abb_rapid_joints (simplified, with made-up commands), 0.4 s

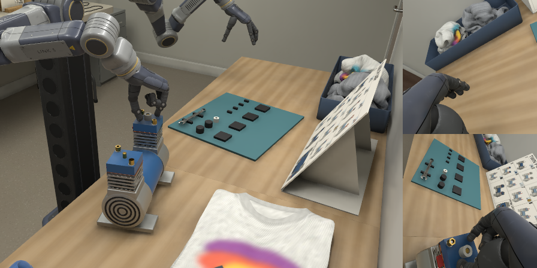R joints 86 84 -80 101 112 -76 -47, 407 -313 989, 0 0 -100, 50 87 0, 17, tips 15 25 124, 15 71 125, 7 43 71, -10 40 62, -22 39 55. L joints 92 47 -51 116 50 -98 5, 374 447 975, 0 0 -100, -97 -26 0, 96, tips 15 12 123, 21 -106 124, 4 -106 125, -13 -107 122, -28 -104 102. Torso joints 552. Base. Camera 857 -1070 1425, -33 81 -49, 91 40 5
T_ROB_R: MoveAbsJ [85.8,83.7,-79.5,100.8,112.1,-75.6,-46.6], v10, fine, tool0;
T_ROB_R: g_MoveTo 17.4;
T_ROB_R: Set_thumb [15.1,24.8,124.1];
T_ROB_R: Set_index [14.8,71.2,125.1];
T_ROB_R: Set_middle [6.5,43.2,70.6];
T_ROB_R: Set_ring [-9.7,40.0,61.5];
T_ROB_R: Set_little [-21.5,39.2,55.4];
T_ROB_L: MoveAbsJ [92.4,47.3,-50.9,115.8,50.0,-98.4,5.2], v10, fine, tool0;
T_ROB_L: g_MoveTo 96.0;
T_ROB_L: Set_thumb [15.1,12.0,123.1];
T_ROB_L: Set_index [21.1,-105.7,124.2];
T_ROB_L: Set_middle [4.0,-106.2,125.3];
T_ROB_L: Set_ring [-12.5,-106.9,121.5];
T_ROB_L: Set_little [-28.1,-104.4,102.2];
Set_torso [552.2];
Set_base [0.0,0.0,0.0];

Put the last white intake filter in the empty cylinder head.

T_ROB_R: MoveAbsJ [81.8,88.9,-77.5,105.7,112.8,-71.6,-34.5], v150, fine, tool0;
T_ROB_R: g_MoveTo 15.6;
T_ROB_R: Set_index [14.7,69.2,125.2];
T_ROB_R: Set_middle [6.5,43.2,72.5];
T_ROB_R: Set_ring [-9.7,39.9,64.2];
T_ROB_R: Set_little [-20.7,39.0,58.9];
T_ROB_L: MoveAbsJ [92.4,47.3,-50.9,115.7,50.0,-98.4,5.1], v10, fine, tool0;
Set_base [-0.1,0.0,0.0];
